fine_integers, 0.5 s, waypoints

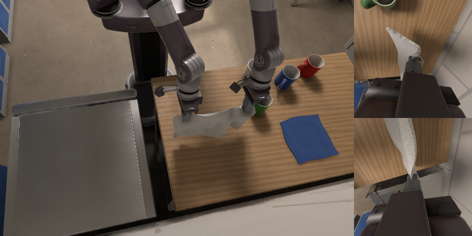R 578 31 232, 26 0 -96, 96 0 26, 3. L 580 256 234, 27 -4 -96, 96 -1 27, 3. Camera 875 -118 987, -37 14 -92, 20 98 7
57807,3088,23183,20767,20802,2747,271,58047,25633,23375,20705,20462,2407,256

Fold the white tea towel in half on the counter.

57811,3060,23180,20761,20789,2732,519,58055,25674,23374,20705,20470,2448,232
